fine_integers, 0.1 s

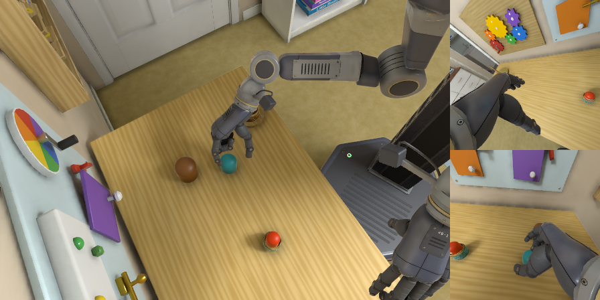R 402 -412 94, 33 42 -84, 79 -62 0, 39, tips 15 10 124, 15 84 126, 6 44 74, -10 40 66, -22 39 59. L 462 -47 289, 3 -7 -100, -97 -25 -1, 96, tips 15 12 123, 21 -106 124, 4 -106 125, -13 -107 122, -28 -104 102. Camera 659 -184 898, -30 -29 -91, -60 80 -6
40169,-41227,9370,-25185,-12255,-7343,3915,1460,971,12419,1482,8399,12554,618,4372,7381,-968,4037,6562,-2153,3932,5906,46249,-4715,28900,24466,-19011,1034,9600,1501,1195,12310,2111,-10562,12425,400,-10616,12531,-1257,-10691,12154,-2816,-10435,10223

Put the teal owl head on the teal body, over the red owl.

38157,-44866,8911,-25297,-12060,-7337,3910,1472,963,12420,1485,8370,12549,670,4392,7322,-969,4040,6577,-2137,3933,5909,46250,-4722,28905,24467,-19011,1055,9600,1501,1195,12310,2112,-10562,12425,400,-10616,12531,-1257,-10691,12154,-2816,-10435,10224
